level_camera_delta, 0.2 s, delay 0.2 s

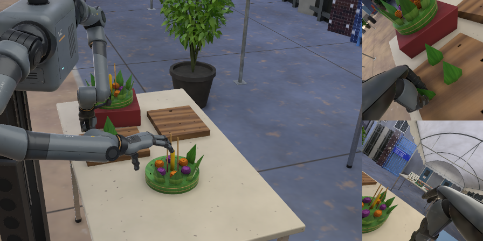R -73 766 1203, 39 86 33, 78 -50 39, 96, tips 17 -13 122, 29 106 123, 6 107 125, -18 107 121. L -357 975 1668, 11 94 -32, 32 -34 -88, 4, tips 17 -34 123, 24 -54 125, 6 -55 124, -13 -40 62. Base. Camera 1038, 1 47 88, 100 -3 0

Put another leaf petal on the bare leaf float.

R500500500t500500500i500500500m500500500r500500500 L500490500500500500496t502482495i499511496m500506497r500499496 B500500500
